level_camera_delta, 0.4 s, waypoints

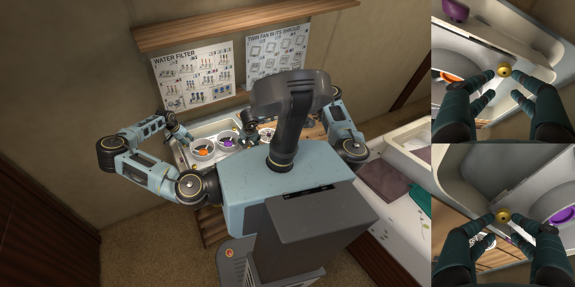R 126 748 721, 9 95 29, -95 -1 30, 26, tips 18 -21 131, 19 20 131, -19 21 131, -19 -21 131. L -197 744 753, 24 93 28, -75 0 67, 25, tips 19 20 131, 19 -21 131, -19 -21 131, -19 21 131. Base. Camera 828, -4 72 70, 100 6 0

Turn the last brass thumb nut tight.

R500506500500499500479t500509497i500487496m500489496r500512497 L499509500500500500480t500493498i500508498m500508498r500493498 B500500500
